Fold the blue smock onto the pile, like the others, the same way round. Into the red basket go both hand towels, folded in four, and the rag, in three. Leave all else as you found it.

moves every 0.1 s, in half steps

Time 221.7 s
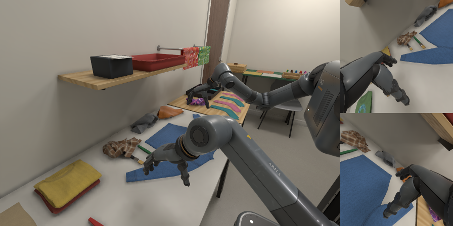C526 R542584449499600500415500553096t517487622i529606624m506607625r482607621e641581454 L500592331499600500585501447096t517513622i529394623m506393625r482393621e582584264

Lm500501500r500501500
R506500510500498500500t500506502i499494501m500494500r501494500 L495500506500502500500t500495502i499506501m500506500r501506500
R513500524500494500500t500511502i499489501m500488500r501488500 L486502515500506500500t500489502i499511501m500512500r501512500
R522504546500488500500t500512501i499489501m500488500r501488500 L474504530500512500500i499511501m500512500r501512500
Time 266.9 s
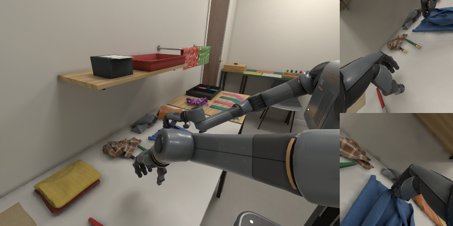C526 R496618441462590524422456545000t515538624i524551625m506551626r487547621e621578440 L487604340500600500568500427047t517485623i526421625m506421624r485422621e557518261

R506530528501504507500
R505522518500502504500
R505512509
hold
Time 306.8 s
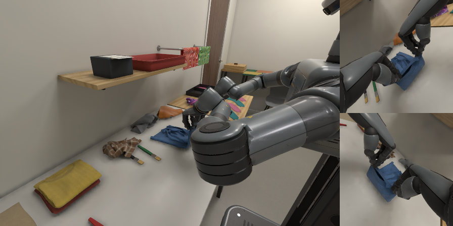C526 R543598436497599490402499518000t514545622i524549624m506557625r487548620e648558484 L530598413508599508558501419000t514456623i523453624m506444625r487452621e522545299

R458468526496500494500 L456468525496500494500e488468521
R455474527496500494500 L454474526496500494500
R455482529496500494500 L451482527496500494500
R452492530495502493500 L450492529495500493500
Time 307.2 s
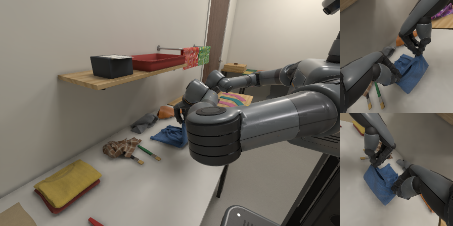C526 R534593441502599487402504518000t514545622i524549624m506557625r487548620e640554485 L520593419513599504558496419000t514456623i523453624m506443625r487452621e519540305

R449504531495502493500 L448502528495500493500
R450514529495500493500 L448514528495500493500
R453520528496500494500 L451522527495500493500
R455526529496500494500 L452524525496498494500
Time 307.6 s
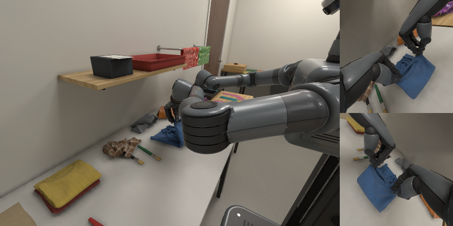C526 R523596447508598483402511518000t514545622i524549624m506557625r487548620e631555483 L509596425519598500558489419000t514456623i523453624m506443625r487452621e518540313

R457530528495500493500 L455526524496498494500
R458530526496500494500 L455530524496500494500
R458532526498500495500 L455532524496500494500
R459534524497500496500 L457534523497500496500e500508540
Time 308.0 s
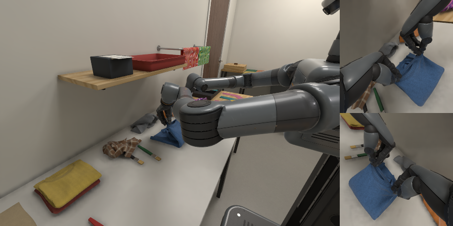C526 R514603453513597480403516517000t514545622i524549624m506557625r487548620e622556479 L499603430524597497557483420000t514456623i523453624m506443625r487452621e518543321

R462536523497500496500 L460534523499500497500e501508538
R464538523 L461538521499500497500
R465540521499502497500 L463540522
R468542520e461502479 L465542521498500499500
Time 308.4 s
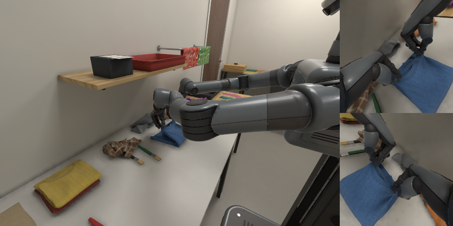C526 R506612458515596478403519517000t514545622i524549624m506557625r487548620e614558475 L491611435526596496557481420000t514456623i523453624m506443625r487452621e518546330

R469542518499500497500 L467544517
R477536515 L473536514498498499500
R484526510 L482526509
R493512505 L491512505500500500500
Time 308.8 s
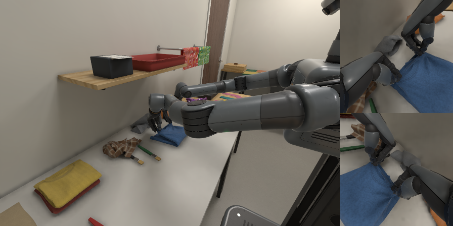C526 R501618461516596477404520517000t514545622i524549624m506557625r487548620e608559470 L486618438528596495557480420000t514456623i523453624m506443625r487452621e521550338

hold
hold
hold
R499500502
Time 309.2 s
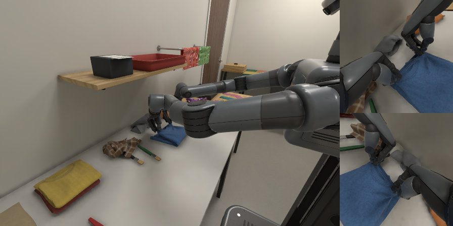C526 R502619461516596478403520517000t514545622i524549624m506557625r487548620e608559470 L486618438527596495557480420000t514456623i523453624m506443625r487452621e521550339

hold
hold
hold
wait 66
R500510500503500504500 L498510499502500505500
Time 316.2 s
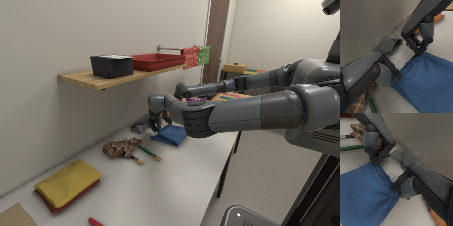C526 R501619461516596478403520517000t514545622i524549624m506557625r487548620e608559470 L486618438527596495557480420000t514456623i523453624m506443625r487452621e521550339

R499520502505500507500 L497520501505500509500
R499524502505500509500 L497526501506500510500
R497522501505500509500 L497524501506500510500
R500516500504500506500 L498514499
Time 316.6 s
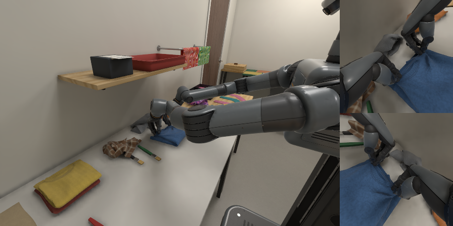C526 R501624461510598482402513518000t514545622i524549624m506557625r487548620e610562470 L485624438520598499558487419000t514456623i523453624m506443625r487452621e521553337

hold
R500500500
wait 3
Rt508535479i498478488 L500500500502500501500t509463478i498522488m500514494
R499500502502500501500t506522488i499490495m500494496r499508502 L499500502t506477488i499510495m500505497r499492502
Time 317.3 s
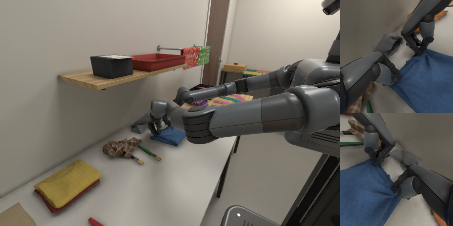C526 R501624461509598482402512518000t514545622i524549624m506557625r487548620e610562470 L485624438520598500558488419000t514456623i523453624m506443625r487452621e521553336

R497498501503500504500t503492500i501513501m500511499r498518502 L497500501501500503500t504506499i501487502m500489500r498482502
R496498500t501471501i502525501m500523499r498528501 L496498503501500503500t502527501i503468502m500483499r498473501
R495500502503500504500t501467502i503529500m500522500 L496498503503500504500t502531501i503471500m500477499
R495498502t501473501i502522499m500515500r499512499 L497498505503500504500t501527501m500483500r499489499
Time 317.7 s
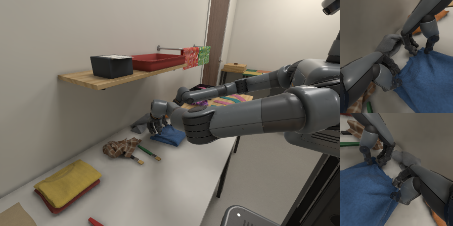C526 R500624462507598484402510518033t516524624i526571626m506576625r485573622e610563470 L484624439518598501558490419032t516475624i526427626m506427624r485428622e521553336

R496498500501500503500t501488500i501510499r499508499 L496498503503500504500t501513500i501492499m500492501r499491499
R495498502503500504500t500497500 L496498503503500504500t500504500
R496500503503500504500 L496498503
R497498501503500504500 L497498505501500503500
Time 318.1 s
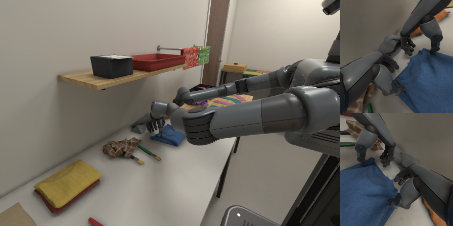C526 R499623462505599485402508518052t517512624i527581624m506581624r484580621e610563470 L483623440516599502558493419052t517488624i527420625m506419625r484419621e521554336

R496498500503500504500 L497498505503500504500
R496498500503500504500 L498500504503500504500
R497498501501500503500 L497500501501500503500
R497500501 L497498501501500503500
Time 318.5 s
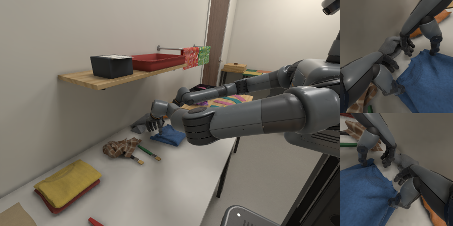C526 R498623462503599487402505518052t516513624i527581624m506581624r484581621e611563470 L483623440514599504559495419052t517488624i527420625m506419625r484419621e522554336

L499498502
hold
hold
hold
R496498503501500503500 L496500503502500501500
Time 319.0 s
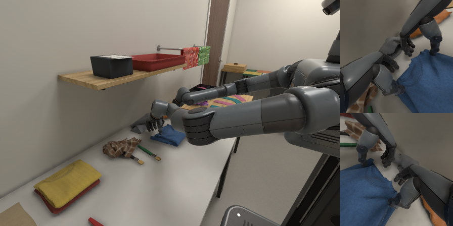C526 R497623463502599487402505518052t516513624i527581624m506581624r484581621e610563470 L482623441513599504559496419052t517488624i527420625m506419625r484419621e522554336

R491496505502500505500 L493498505503500504500
R488494507505500507500 L488496507504500506500
R487492509507500508500 L487492509505500509500
R490486506505500509500 L488486505505500509500
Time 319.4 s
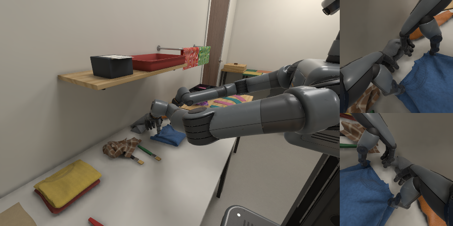C526 R494622464497599490402499518052t516513624i527581624m506581624r484581621e610563469 L480622443508599507559501419052t517488624i527420625m506419625r484419621e522555337

R496480504504500506500 L494480504505500507500
R501476503 L496476500
R501476503 L499478497e493482492
R503480504 L499480497e494484495
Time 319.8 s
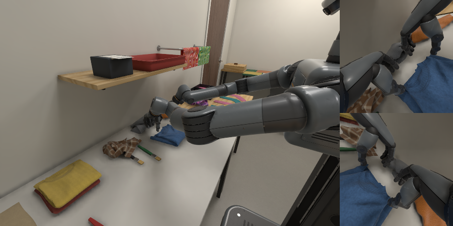C526 R494617465495599491402496518052t516513624i527581624m506581624r484581621e611563471 L479617443506599509559504419052t517488624i527420625m506419625r484419621e521553335

R501486503 L500486500
L500494500
R500498500
hold
hold
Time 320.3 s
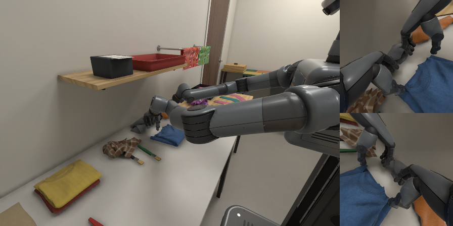C526 R494616465495599491402497518052t516513624i527581624m506581624r484581621e611562471 L479616443506599509559504419052t517488624i527420625m506419625r484419621e521552335

R506502496500496500500 L506500496500496500500
R511506492502494501500 L512502495499492502500
R515512487502490501500 L518508491497488501500
R516514486502488501500 L519514489496484498500
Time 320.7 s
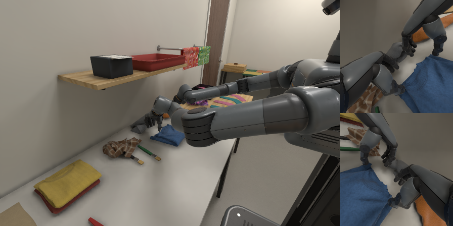C526 R497617463495600492401496513052t516513624i527581624m506581624r484581621e613562472 L481617441505600508564503423052t517487624i527420625m506419625r484419621e521553333

R514518489502486501500 L518520491498482499500
R510524489502486501500 L514524494498482499500
R505528494500490500500 L508528497498488499500
R503528499 L503528499
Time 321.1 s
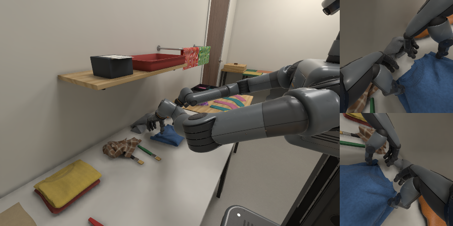C526 R499623462495600493400496504052t516513624i527581624m506581624r484581621e615564472 L484622440505600508572502431052t517487624i527420625m506419625r484419621e522557333

R500528500 L500530500
R501528498e496504496 L500528500
R500524500 L500524500
R500514500 L500516500
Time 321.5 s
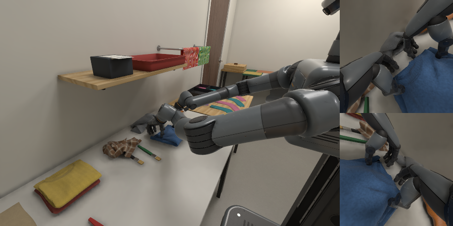C526 R498628462495600492400496504052t516513624i527581624m506581624r484581621e614565471 L484628440505600507572502430052t517488624i527420625m506419625r484419621e523560334

R500508500 L500508500
hold
Rt501500500
hold
hold
Lt501500500
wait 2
R500504500 L500502500
L500504500
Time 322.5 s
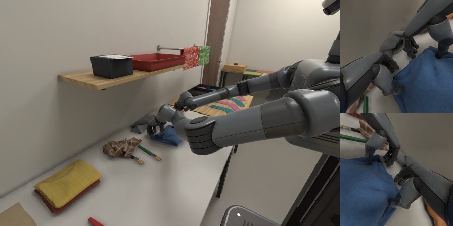C526 R498628462495600492400496504052t517513624i527581624m506581624r484581621e614565470 L484629440505600507572502430052t517488624i527420625m506419625r484419621e524560334

hold
R500504500 L500504500
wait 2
Rt500499500 L499504502
Rt499500500i500499500r500499500 Li500501500m500501500r500501500
Rt500505500i500495500m500495500r500495500 L500504500t500495500i500505499m500506499r500505500
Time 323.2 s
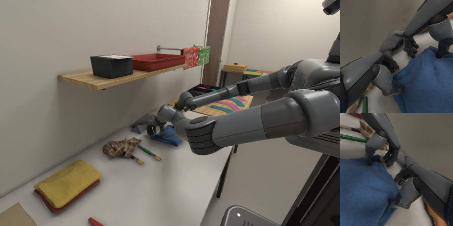C526 R499628462495600492400496504052t517513624i527581624m506581624r484581621e614565470 L484629440505600507572501430052t517488624i527420625m506419625r484419621e524560335

R500506500
Ri500495500m500495500r500495500 Li499505500m500506500r500505500
Rt500504500i500495500m500495500r500495500 Lt500495500i500504500m500505500r501506500
R498506499t500504500m500495500r500495500 Li500504500m500505500r501506500
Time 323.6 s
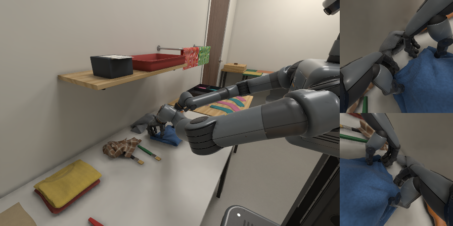C526 R499629462495600492400496504043t517516624i526575625m506575624r485575621e614565470 L484629440505600507572501430042t517484624i526426625m506426625r485425621e524560334

Rt500504500i500496500m500495500r500494500 Lt500496500i500505500m500505500r501506499
Rt500505500i500496500m500495500r501494500 Lt500495500m500505500r501506500
Rt500505500i500496500m500495500r501494500 Lt500495500i500504500m500505500r501506500
Rt500505500i500496500m500495500r501494500 L497506501t500494500i500505500m500505500r500505500
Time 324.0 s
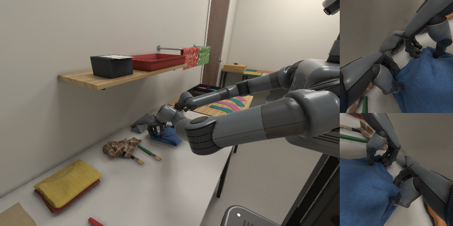C526 R499629461495600492400496504034t517519624i526570625m506569625r486567621e614566470 L484629440505600507572501430033t517481624i526431625m506433625r486433621e524560334

Rt500505500i500495500m500495500r501494500 Lt500494500m500505500r501506500
Rt500506500i500495500m500495500r501494500 Lt500494500i500504500m500505500r501506500
Rt500506500i500495500m500495500r501494500 Lt500493500i500505500m500505500r500505500
Rt500506500i500495500m500495500r501494500 Lt500493500m500505500r501506500
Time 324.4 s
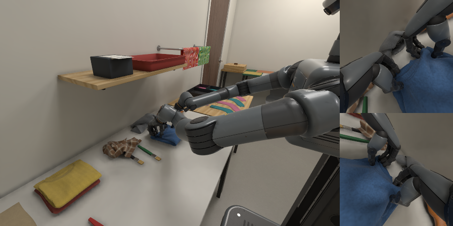C526 R499629461495600492400496504024t517523624i525565625m506563625r486560621e614566470 L484629440505600507572501430024t517477624i525436625m506438625r486440621e524560335

Rt500507500i500495500m500495500r501494499 Lt500492500i500505500m500505500r501506500
Rt500507500i499494500m500495500r501494499 Lt500492499i500505500m500506500r501506500
Rt500507500i499494500m500495500r501494500 Lt500491499i500505500m500506500r501506499
Rt500508500i499493500m500495500 Lt500492499i500505500m500506500r501506499
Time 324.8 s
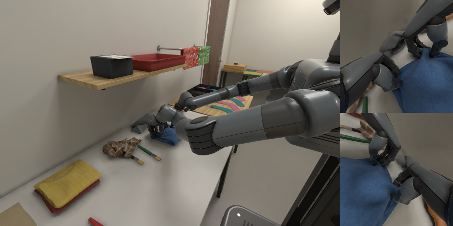C526 R499629461495600492400496504014t516529624i525560625m506557625r487553621e614566470 L484629440505600507572502430011t517471624i524442625m506445625r487447621e524560334

Rt500508499i499493499m500494499r500495500 Lt500493500i500505500m500506500r501506500
R499506502t500509499i499492499m500494500 Lt500493500i499506500m500506500
Ri499491499m500494500 Lt500495500i499506500m500506499
Rt501504499i500496499m500494500 Lt500498499i499507499
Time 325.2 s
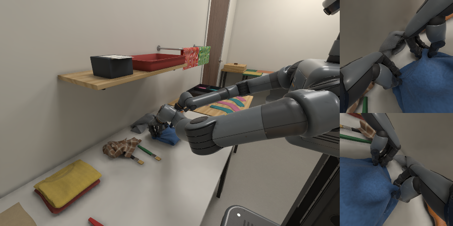C526 R498629461495600492400495504005t516533625i524556626m506552626r487548621e614566470 L484629440505600508572502430002t517467625i524447625m506449626r487452621e524560334

Rt502515496i499490497m500496498 Lt501485496i499507497m500506497
Rt504531488i498481492m500492495 Lt503469488i499515493m500510494
Rt506544478i498473487m500488492 Lt506456478i498521489m500514492
Rt507543476i498472486m500487492 Lt507454475i498522488m500516491
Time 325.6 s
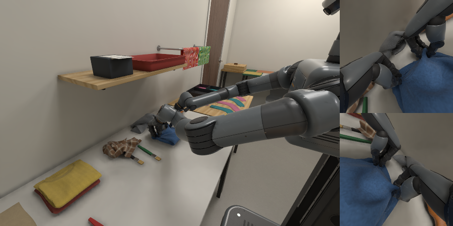C526 R498629462495600492400495504000t516537624i524555626m506550625r487548621e614566470 L484629440505600508572502430000t516466624i524452624m506450626r487452621e524560335

hold
R500506500 Li498524487
Ri498471486
Rm500486492
hold
Rt508541477
L500508500
hold
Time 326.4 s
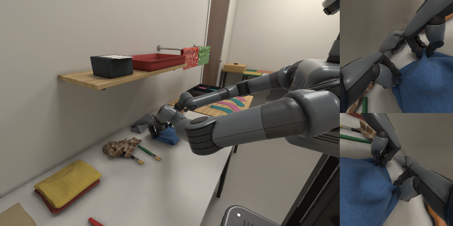C526 R498629461495600492400495505000t515538623i524555626m506551625r487548621e614566470 L484629440505600508572502430000t516464624i524450625m506449627r487452621e524561335

R501508503 L500506500
hold
R502506501 L498506499
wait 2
Ri498471485
hold
R499508502
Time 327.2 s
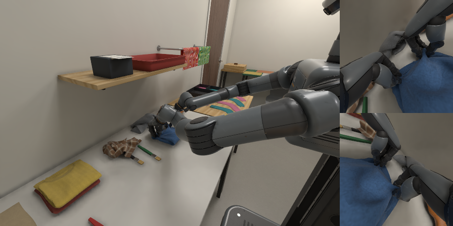C526 R498629461495600492400495505000t515538623i524555626m506551625r487548621e614566470 L484629440505600508572502430000t516464624i524450625m506449627r487452621e524561335

hold
hold
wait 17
R502500501 L500502500
R502494501 L501494498
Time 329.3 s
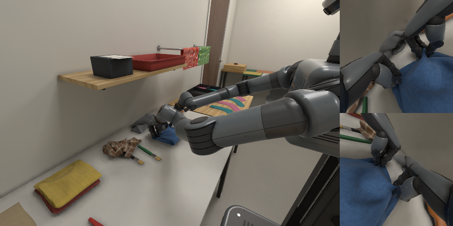C526 R498628461495600492400495505000t515538623i524555626m506551625r487548621e614566470 L484629440505600508572502430000t516464624i524450625m506449627r487452621e524561334

R502484501 L499484497
R502474501 L499474497
R503470499 L501470498
R503470499 L503472499
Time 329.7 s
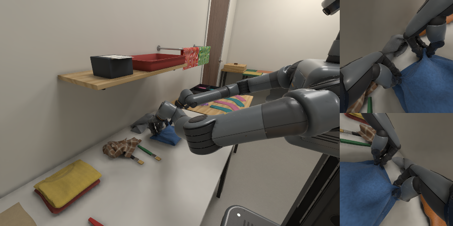C526 R499623461495600492400496505000t515538623i524554626m506551625r487548621e615564472 L484623440505600508572502430000t516464624i524450625m506449627r487453621e523559333

R502476501 L501478498
R502482501 L501484498
L500490500
hold
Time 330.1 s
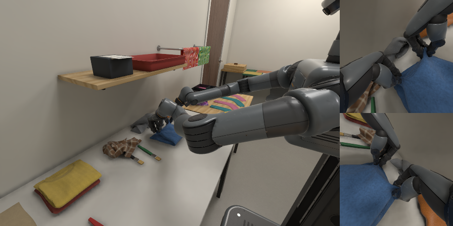C526 R499620461495600492400495505000t515538623i524554626m506551625r487548621e615563473 L484620440505600508572502430000t516464624i524450625m506449627r487453621e522557332

R500500500
hold
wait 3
R504492497504500502500 L506492496501500503500
R510480494504500504500 L510482494504500506500
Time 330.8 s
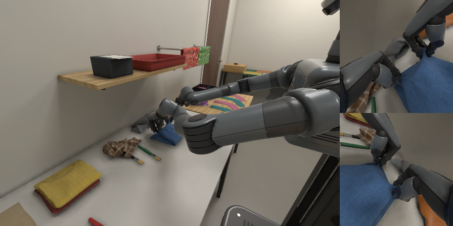C526 R499619461494600494400495504000t515538623i524554626m506551625r487548621e616563473 L485619439504600508572503430000t516464624i524450625m506449627r487453621e522557331

R515468492506498510500 L514470489506500510500
R517462488507498512500 L518462486507500512500
R520460487507500512500 L520460487507500512500
R519460489507500512500 L519460489507500512500e497492470
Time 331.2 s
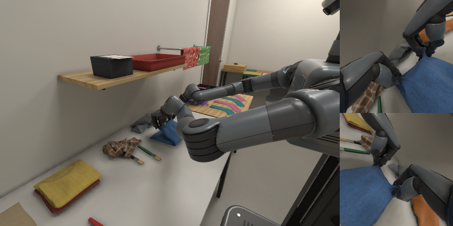C526 R503611459486599499401486503000t515538623i524555626m506551625r487548621e622563476 L488611437495599514571513431000t516464624i524450625m506449627r487453621e521557325

R515468492506500510500 L514468489506500510500e497492474
R510476494505500509500 L511478492505500507500e498496481
R504488496 L506490496
R501496498
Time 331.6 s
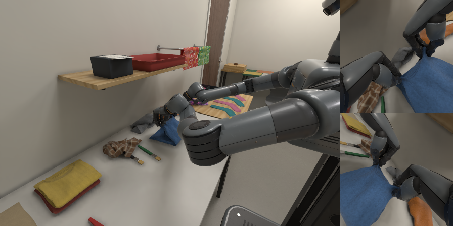C526 R505607458481598502402480503000t515538623i524555626m506551625r487548621e626564478 L490607436490598517570519432000t516464624i524450625m506449627r487453621e521556320

hold
hold
hold
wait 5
R506492496499502502500 L506490496501500503500
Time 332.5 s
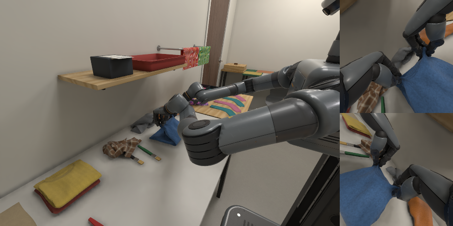C526 R505607458481598502402481503000t515538623i524555626m506551625r487548621e626564478 L490607436490598517570518431000t516464624i524450625m506449627r487453621e521556321

R515482492497502505500 L513480491504500504500
R524470487497504510500e531500509 L521470484508500506500
R528462485496504513500 L527464482510502507500
R528458485495506515500 L528460480511502505500
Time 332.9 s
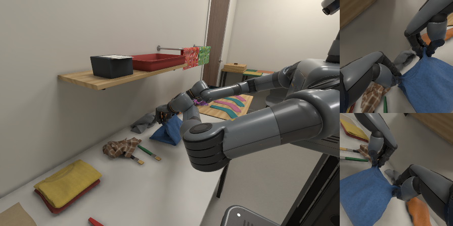C526 R509601455474597500404474506000t515538623i524555626m506551625r487548621e632564479 L494601433486597522569525432000t516464624i524450625m506449627r487453621e521555315

R528460485494506513500 L527458482511500505500
R525458486494506513500 L524458483510500507500
R524456487496504513500 L523458485510502507500
R524456487496504512500 L523456485510502507500
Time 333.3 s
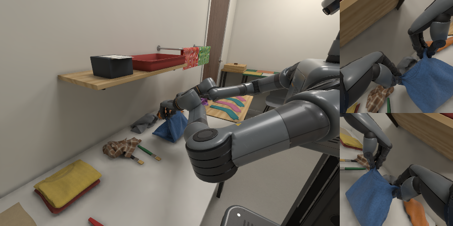C526 R514592452464593498407465511000t515538623i524555626m506551625r487548621e640566480 L499592430482594529567534434000t516464624i524450625m506449627r487453621e522555308

R522454486497504510500 L523454485508502506500
R520454486500504509500 L522454486506502505500e499482479
R520454487501504507500 L520456487504502504500e498478481
R517452488501504507500 L519454489504502504500e499482484
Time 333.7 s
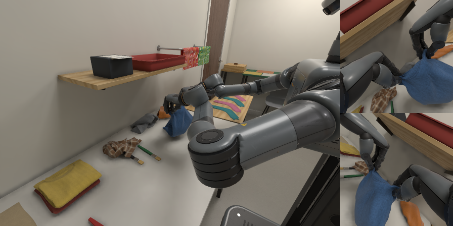C526 R518582449458591498410459515000t515538623i524555626m506551625r487548621e644566480 L504582427478591535565540435000t516464624i524450625m506449627r487453621e522552303

R516452490501504507500 L517454488504502504500e499480484
R512462493500502504500 L513462491504502504500
R509474495501502503500e504488506 L510472494
R504484497 L504486497502500501500
